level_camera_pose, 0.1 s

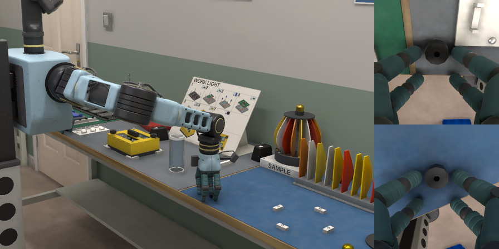R 74 589 1381, 0 100 0, 19 0 -98, 32, tips 19 -24 131, 19 25 131, -19 24 131, -19 -24 131. L -530 589 2071, 0 100 0, 66 0 -76, 31, tips 19 24 131, 19 -24 131, -19 -24 131, -19 24 131. Base. Camera 604, 1 26 97, 100 -2 0
R518647595500600500519500402032t500500500i500500500m500500500r500500500 L368647768500600500566500424031t500500500i500500500m500500500r500500500 B500500500

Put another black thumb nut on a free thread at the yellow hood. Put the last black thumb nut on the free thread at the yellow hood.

R519647595500600500519500402021t500505500i500492500m500492500r500507500 L368647768500600500566500424023t500497500i500503500m500503500r500496500
